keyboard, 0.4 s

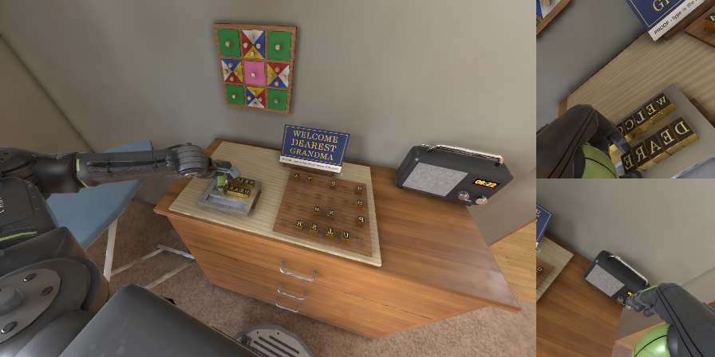R 446 181 177, 0 100 0, 40 0 92, 96, tips 15 -12 123, 21 106 124, 4 106 125, -13 107 122, -28 104 102. L -144 487 446, -1 100 0, -25 0 -97, 11, tips 15 -28 124, 16 -65 125, 6 -45 63, -10 -43 56, -22 -42 51. Base. Head 24 45. Camera 533, 0 71 71, 100 0 0

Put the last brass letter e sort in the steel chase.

L> d1 r4 z4 thumb 0 5 1 index 1 -5 1 middle 0 1 1
